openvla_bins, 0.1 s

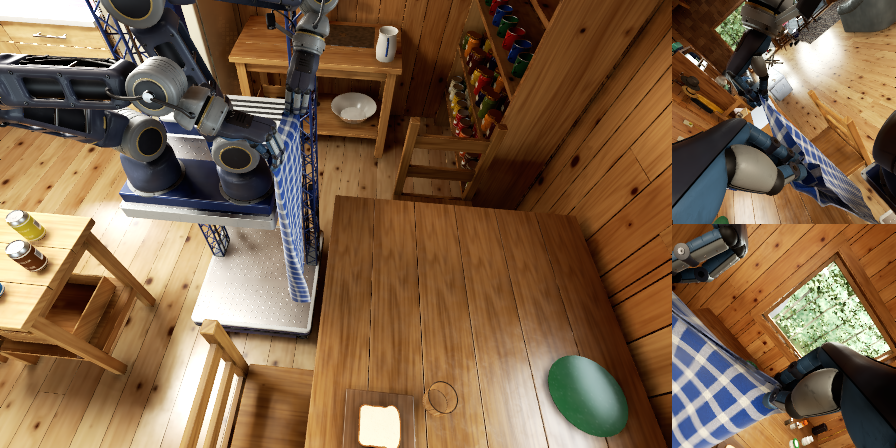R -113 -123 649, 31 59 75, 95 -12 -30, 0, tips 12 31 105, 19 43 106, 3 42 107, -11 39 102. L -96 -249 749, -23 57 79, 5 -80 59, 0, tips 16 -33 104, 19 -45 106, 3 -39 105, -10 -39 103. Camera 1116, 2 -59 -81

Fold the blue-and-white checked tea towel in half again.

128 128 128 128 128 128 0 128 128 128 128 128 128 128 128 128 128 128 128 128 128 128 128 128 128 0 128 128 128 128 128 128 128 128 128 128 128 128
